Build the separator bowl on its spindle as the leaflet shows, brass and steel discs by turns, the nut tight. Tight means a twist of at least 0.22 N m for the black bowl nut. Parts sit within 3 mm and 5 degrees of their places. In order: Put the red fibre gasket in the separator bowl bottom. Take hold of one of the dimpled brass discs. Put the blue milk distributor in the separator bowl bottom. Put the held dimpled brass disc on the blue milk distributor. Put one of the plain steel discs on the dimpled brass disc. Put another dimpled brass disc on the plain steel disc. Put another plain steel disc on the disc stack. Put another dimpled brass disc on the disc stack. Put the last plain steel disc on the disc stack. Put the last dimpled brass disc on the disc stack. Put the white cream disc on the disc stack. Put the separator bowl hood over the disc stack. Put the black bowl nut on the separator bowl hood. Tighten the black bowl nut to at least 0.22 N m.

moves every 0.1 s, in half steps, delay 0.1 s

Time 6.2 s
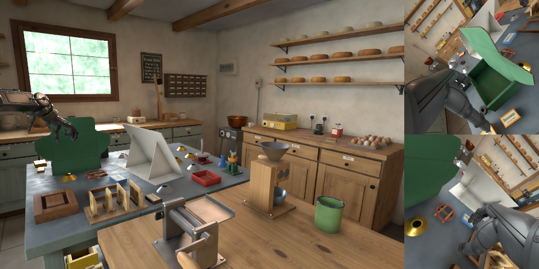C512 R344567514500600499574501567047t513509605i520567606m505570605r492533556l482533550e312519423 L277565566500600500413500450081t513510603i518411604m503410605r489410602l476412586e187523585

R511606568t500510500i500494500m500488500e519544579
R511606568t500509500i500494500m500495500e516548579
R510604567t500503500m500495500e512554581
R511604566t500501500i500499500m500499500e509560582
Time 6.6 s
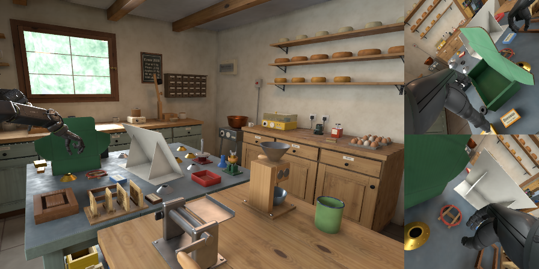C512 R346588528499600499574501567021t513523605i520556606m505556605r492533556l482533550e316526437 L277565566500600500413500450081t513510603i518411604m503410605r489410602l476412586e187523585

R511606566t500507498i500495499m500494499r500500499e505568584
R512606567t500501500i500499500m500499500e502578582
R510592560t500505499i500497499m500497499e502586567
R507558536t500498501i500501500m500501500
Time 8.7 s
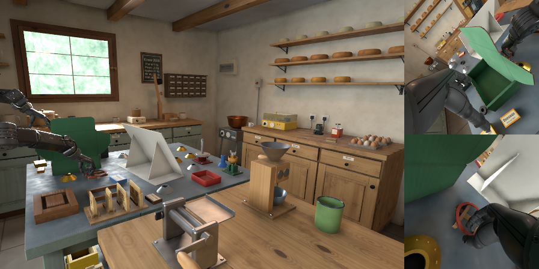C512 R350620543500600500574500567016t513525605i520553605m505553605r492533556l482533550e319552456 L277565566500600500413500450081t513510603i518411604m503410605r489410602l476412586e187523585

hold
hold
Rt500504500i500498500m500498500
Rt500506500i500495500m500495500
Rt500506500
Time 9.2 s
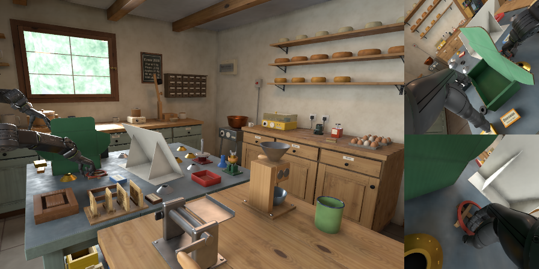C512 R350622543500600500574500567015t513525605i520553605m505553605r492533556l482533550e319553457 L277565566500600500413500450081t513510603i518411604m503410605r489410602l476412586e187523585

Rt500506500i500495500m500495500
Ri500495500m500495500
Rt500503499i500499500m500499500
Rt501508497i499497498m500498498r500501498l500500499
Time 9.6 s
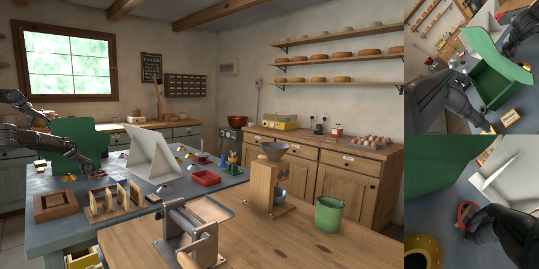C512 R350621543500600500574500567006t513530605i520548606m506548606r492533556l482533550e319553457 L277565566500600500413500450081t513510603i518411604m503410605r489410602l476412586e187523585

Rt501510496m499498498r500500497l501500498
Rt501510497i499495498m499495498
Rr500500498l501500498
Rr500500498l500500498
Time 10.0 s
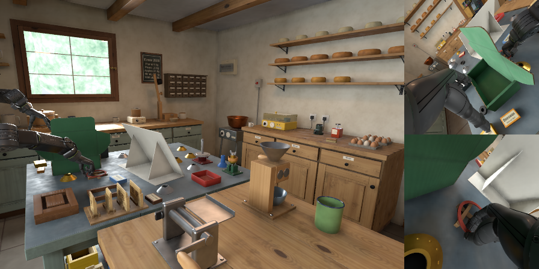C512 R350621543500600500574500567005t513531604i520549605m505549605r492533553l482533548e319553457 L277565566500600500413500450081t513510603i518411604m503410605r489410602l476412586e187523585

Rr500500498
hold
Rm500496498r500500498l500501498
hold
Li499500500m500506500r500501500
Li498500500m500528495r500517501l501507503
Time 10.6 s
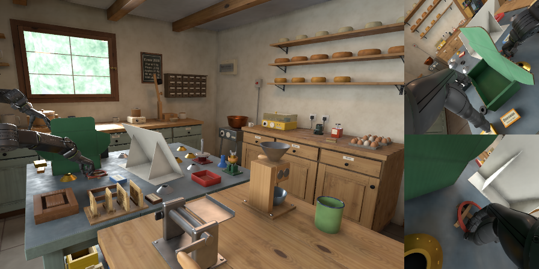C512 R350621543500600500574500567005t513531605i520548605m505548605r492533550l482533545e319553457 L277565566500600500413500450081t513510603i518411604m503411605r489410602l476412586e187523585

Rr500501499l500501499 Li496500500m501547477r501544490l503531505
Li496500500m502543464r502553464l506551489
Lm503524467r502537456l505546464
Lr501513467l505523460
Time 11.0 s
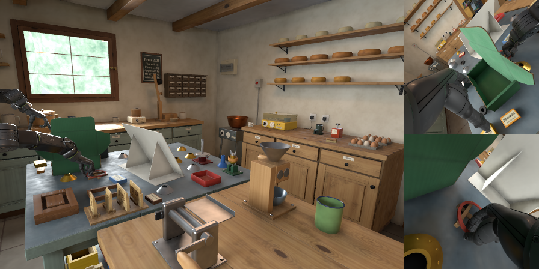C512 R350621543500600500574500567005t513531605i520548605m505548605r492534549l482534544e319553457 L277565566500600500413500450064t513510603i514411604m504456584r490454591l477444590e187523585

Rr499501499 Lm500502493l501503475
Lm500501495r500500498l500500494
Rt501511496i499495498m500495498 Lr500500498l500500498
R498490496t501516494i499492497m500493497
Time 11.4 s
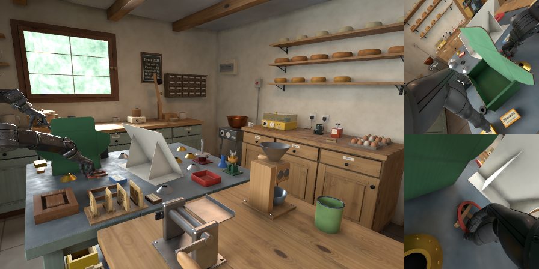C512 R350621543500600500574500567005t513531605i520548605m505548605r491535548l482535544e319553457 L277565566500600500413500450060t513511603i513412604m505464564r491467559l482468552e187523585

R498482496t501517494r500501499
R499468494 Lr500500498
R500458493t502516494m499492496l500501499
R504438481500498500500
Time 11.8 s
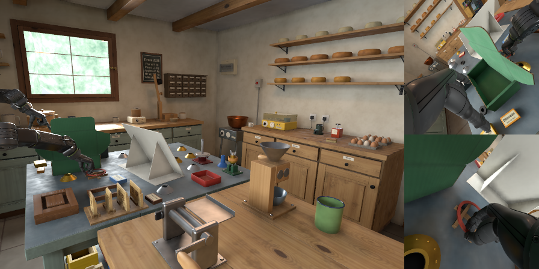C512 R350618543500600500574500567004t512532605i520548605m506548605r491536548l482535544e319551456 L277565566500600500413500450060t513511603i513412604m505464563r491467556l482467550e187523585

R509422465
R517410444e509450441
R521408427e508448428
R522406418e507452420
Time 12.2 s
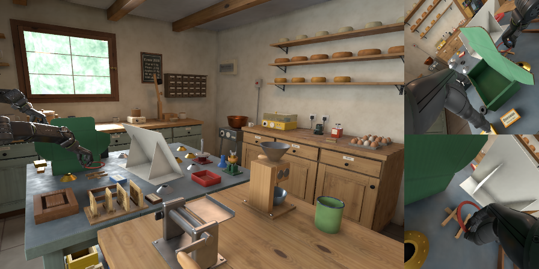C512 R352605536500600500574500568004t512532605i520548605m505548605r491536547l482536543e320545449 L277565566500600500413500451060t513511603i513412604m505464563r491467556l482467550e187523585

R523408417e503460417
R523408417499498502500e500464420
R523408417e495466423
R523406417e492470427
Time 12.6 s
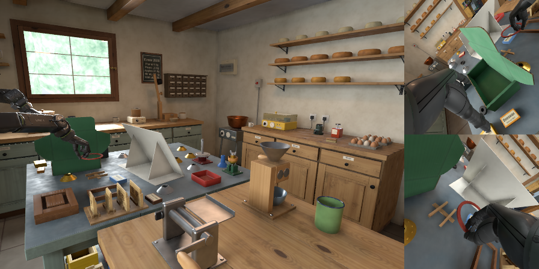C512 R356589522500600500573500568004t512532605i520548605m505548605r491536547l482536543e320537434 L277565566500600500413500451060t513511603i513412604m505464563r491467556l482467550e187523586

R523406417e490476430
R523406417500498500500e488478433
R523408417e486480439
R523406417e485482444
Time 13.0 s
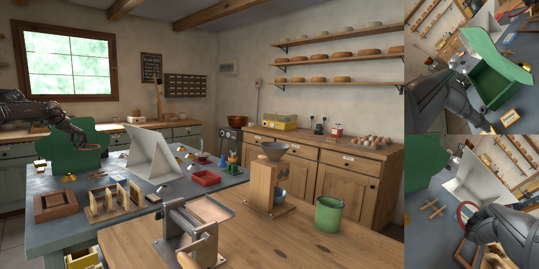C512 R360572508500600501573499569004t512532605i520548605m505548605r491536547l482536543e319532421 L277565566500600500413500451060t513511603i513412604m505464563r491467556l482467550e187523586

R523406417e484484450
R522406415499498502500e483484457
R523408417e483484464
R523408417t503516494i498492497
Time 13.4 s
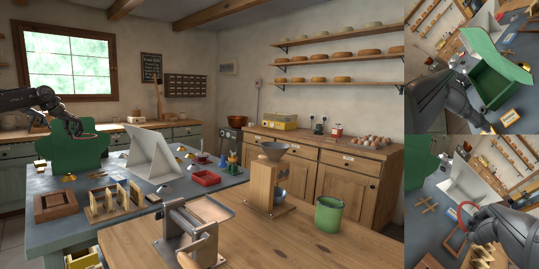C512 R364556493500600501572500569004t512532605i520548605m505548605r491536547l482536543e316529411 L277565566500600500413500450060t513511603i513412604m505464563r491467556l482467550e187523586

R523406417e480474476
R522408418e474460485
R522408418e466450489
R522406418e468450497
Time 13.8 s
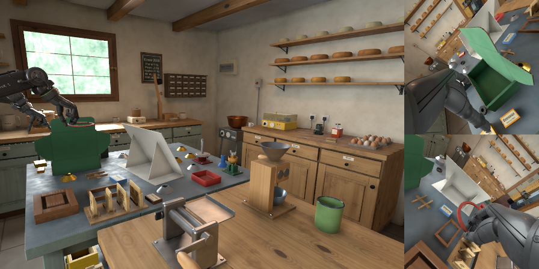C512 R369540479500600500572500570004t513532605i520548605m505548605r491536547l482536543e312524406 L277565566500600500413500450060t513511603i513412604m505464563r491467556l482467550e187523586

R520410422498498499500e471454507
R513438446e480468511
R505468472
hold
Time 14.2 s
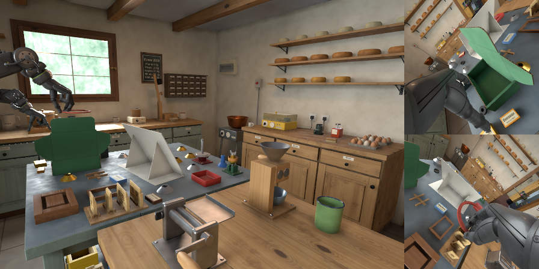C512 R372527467500600500571500571004t513532605i520548605m505548605r491536547l482536543e307516406 L277565566500600500413500450060t513511603i513412604m505464563r491467556l482467550e187523586

hold
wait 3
R497500501
R496500502
hold
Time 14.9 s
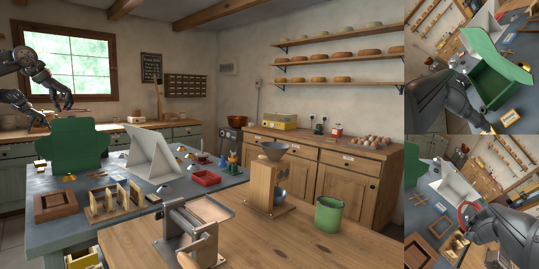C512 R372526466500600500571500570004t513532605i520548605m505548605r491536547l482536543e306516406 L277565566500600500413500450060t513511603i513412604m505464563r491467556l482467550e187523585

hold
hold
R497498498 B500500501
B498496507
B495490520
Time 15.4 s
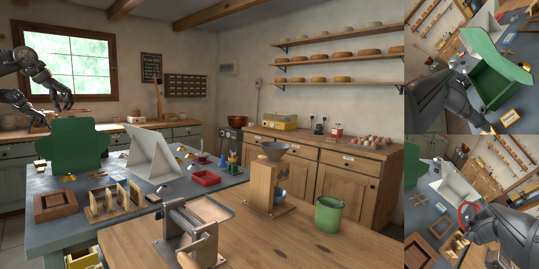C512 R372526467500600500571500571004t513532605i520548605m505548605r491536547l482536543e306516406 L277565566500600500413500450060t513511603i513412604m505464563r491467556l482467550e187523585

B491483534
B487476547
B485470557
B484466566
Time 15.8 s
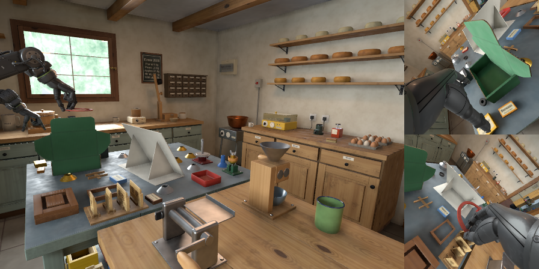C512 R371526475500600500564500577004t513532605i520548605m505548605r491536547l482536543e311516408 L268565565500600500418500442060t513511603i513412604m505464563r491467556l482467550e176523575

B482463571
B482462574
B482462573
B483464569
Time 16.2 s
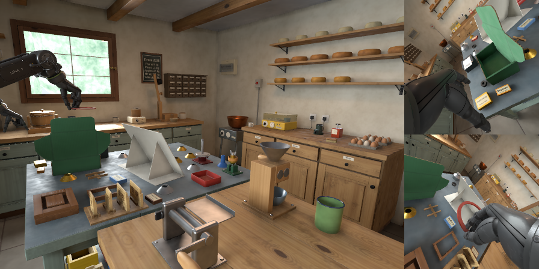C512 R367526492500600500546500589004t513532605i520548605m505548605r491536547l482536543e323516414 L247565558500600500432500427060t513511603i513412604m505464563r491467556l482467550e156523549

B484467563
B486472554
B489478543
B493485530
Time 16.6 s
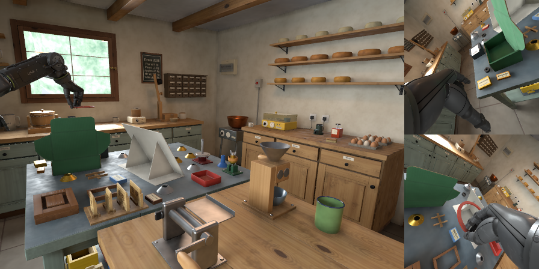C512 R362526504500600500530500595004t513532605i520548605m505548605r491536547l482536543e332516421 L232565549500600500446500416060t513511603i513412604m505464563r491467556l482467550e142523522

R496498502 B496493515
hold
hold
hold
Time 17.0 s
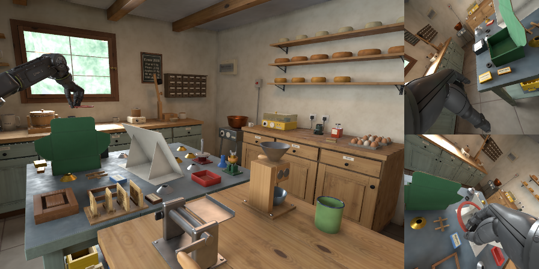C512 R359526510500600500523500597004t513532605i520548605m505548605r491536547l482536543e335516424 L226565545500600500452500412060t513511603i513412604m505464563r491467556l482467550e139523514

hold
hold
hold
hold
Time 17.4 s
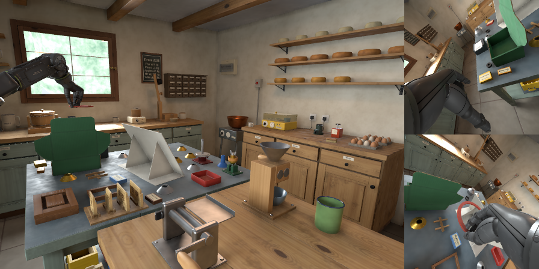C512 R358526510500600500523500597004t513532605i520548605m505548605r491536547l482536543e335516424 L226565545500600500452500412060t513511603i513412604m505464563r491467556l482467550e139523514

L503494499i500501500
L527468497501496496500t500494501i500506501
L555438494498492492500t500491499i500511494
L578416493498488489500t500488495i500510490
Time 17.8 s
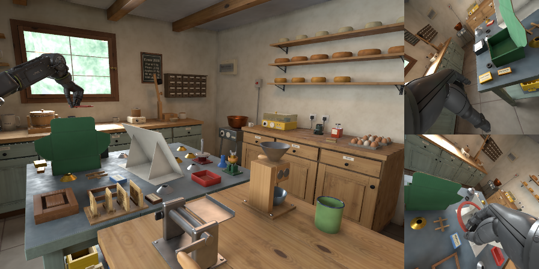C512 R358526510500600500523500597004t513532605i520548605m505548605r491536547l482536543e335516424 L227563545500600500453500412057t513509604i513416606m505464563r491467556l482467550e140522514

L588412492499486487500t500487488i500507488e580436497
L592416493499486487500t500488488i500507490e585438493
L595422493499488484500t501490491i500503494e589446491
L601430492499488484500t500496496i500504497e593454491
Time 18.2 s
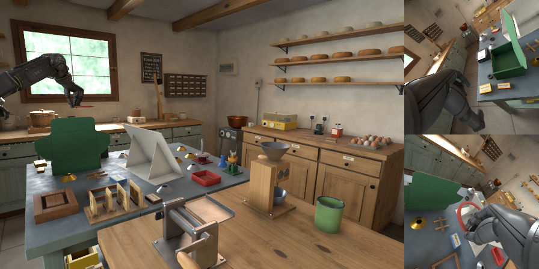C512 R359526510500600500523500597004t513532605i520548605m505548605r491536547l482536543e335516424 L242549544507600499460502408034t513493594i513429594m505464563r491467556l482467550e154511514

L603438491499488484500t500497499i500503499e599460493
L608448492499488487500t499497500m500500499e605468492
L612458492499486487500t500490498i501509498m500500498r500499498l500500498e608476492
L618470491500486486500t500498500i500503500m500499500r500499500l500500499e612484490
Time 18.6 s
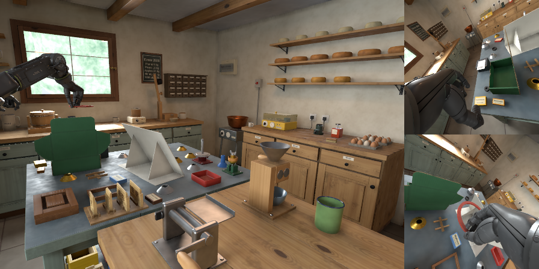C512 R359526510500600500523500597004t513532605i520548605m505548605r491536547l482536543e335516424 L261537543515599498467503406026t513487591i513434591m505464563r491467556l482467550e171503512

L619478492500486486500t501493498i501508498m500500498r500499498l500499499e614492489
L619486492500488486500t500505501i499496501m500500501r500500501l500500501e616500487
L619494492499488484500e616510483
L619500492499488484500
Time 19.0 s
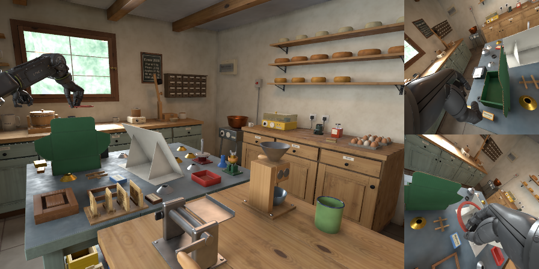C512 R359526510500600500523500597004t513532605i520548605m505548605r491536547l482536543e335515424 L283532541522597499475504403016t513481590i514440590m505463561r491466554l482467549e191501509

L619506492500486486500
L617516493500486486500
L612530492500488486500e612560492
L601548494500488486500e600576503
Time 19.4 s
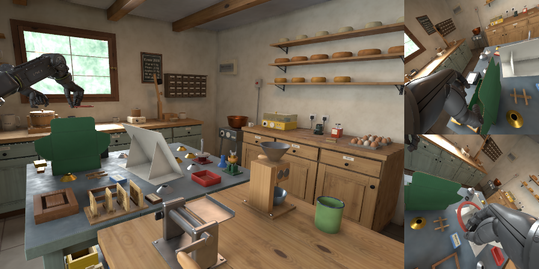C512 R359526510500600500523500597004t513532605i520548605m505548605r491536547l482536543e335516424 L304533540530595499483504401025t513486591i513435591m505464562r492466556l482467550e212506505

L590566496500488486500e587586511
L572584498500486486500e565586518
L553594497500486486500e546576522
L533600498500488486500e527564528
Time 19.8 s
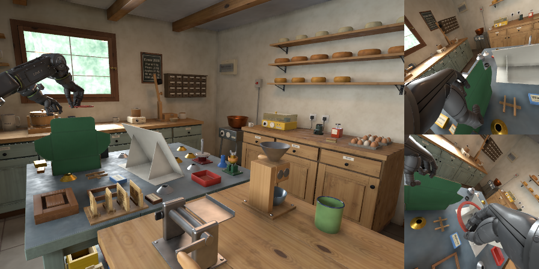C512 R359526510500600500523500597004t513532605i520548605m505548605r491536547l482536543e335515424 L322543539537593501491504401025t513487591i513435591m505464562r492466556l482467550e228519506

Rt501516494 L519600496499490487500e513560531
L509600497499490487500e506560533
L501600498498490489500e502562536
L498596499498490489500e500558532
